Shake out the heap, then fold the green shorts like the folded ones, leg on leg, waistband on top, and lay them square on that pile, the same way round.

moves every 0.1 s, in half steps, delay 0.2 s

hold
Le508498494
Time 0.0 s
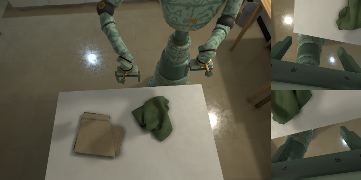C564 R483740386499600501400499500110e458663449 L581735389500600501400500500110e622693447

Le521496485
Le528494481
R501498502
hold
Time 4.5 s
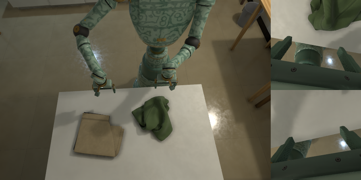C564 R441776385499600501400499499110e415699449 L540770389500600501400500499110e584729444

hold
hold
L495508496496498501496
L489518491490496500485
L481538479480496499500
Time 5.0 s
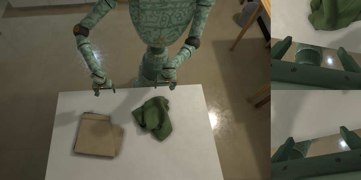C564 R441775385499600501400499499110e415699449 L540770389500600501400500499110e584729444

L477554470472494498489
L477564467467492498500
L481566469466492499496
L489566474473494499500
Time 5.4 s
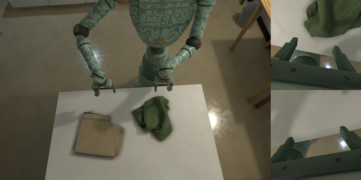C564 R441775385499600501400499499110e415699449 L537775386501600491400500497084e586728443

L496566476483496500500
L500568478491498501500
L500568483
L499554488
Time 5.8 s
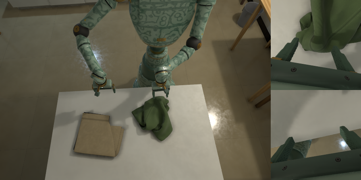C564 R441775385499600501400499499110e415699449 L534791379504596471400501491080e585728442

L498532494
L501516497
L500504500
hold
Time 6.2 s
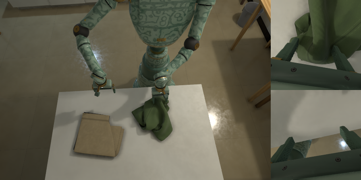C564 R441775385499600501400499499110e415699449 L534802376504595469400501490080e581726440

hold
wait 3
L498500501
hold
hold
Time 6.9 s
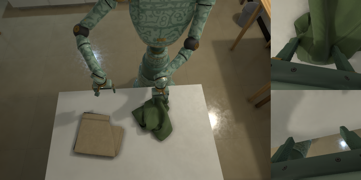C564 R441776385499600501400499499110e415699449 L534803376503595469400500490080e581725440

hold
L502504499500500500490
L502506499500500500490
L502506499500500500490
L500502500500500500490
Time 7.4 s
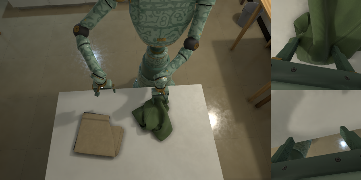C564 R441775385499600501400499499110e415699449 L533803376503595469400500490070e581725440

L500500500500500500490
L500498500500500500490
L501498502500500500490
L501500502
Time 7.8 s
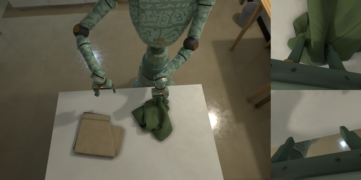C564 R441776385499600501400499499110e415699449 L533804376503595469400500491051e580725440

L503500501500500500497
hold
hold
L500500500
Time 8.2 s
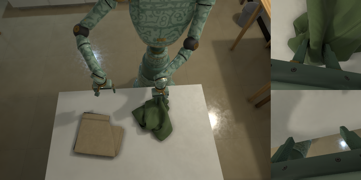C564 R441776385499600501400499499110e415699449 L533804376503595469400500491038e580725440

L500500500500500500490
L498500501500500500490
L501500502500500500490
L501500502500500500490
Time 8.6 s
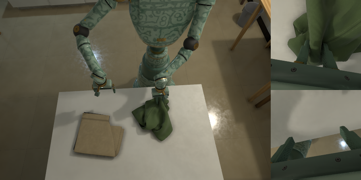C564 R441776385499600501400499499110e415699449 L533804376503595469400500491028e580725440

hold
L500498500
L500498500500500500491
L500498500500500500491
L500500500500500500495
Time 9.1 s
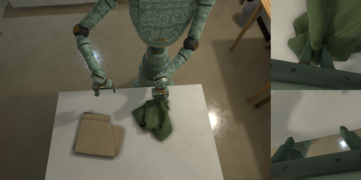C564 R441776385499600501400499499110e415699449 L534804376503595469400500491019e580725440

L500500500500500500495
hold
hold
hold
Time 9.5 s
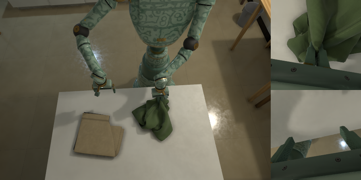C564 R441776385499600501400499499110e415699449 L533804376503595469400500491005e580725439

L501500502500500500490
hold
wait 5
R500492500497498499500 L500488500
R500486500496494498500 L500474500
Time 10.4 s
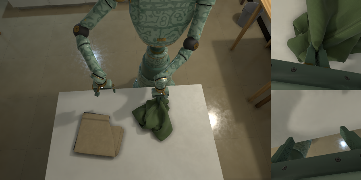C564 R441776385499600501400499499110e415699449 L533804376503595469400500491005e580725440

R502476499493490497500 L502458499e520504498
R503466501489488498500 L501442497e522504497
R502454499486484497500 L503420493e520502498
R503446498483480497500 L503402493e514502500
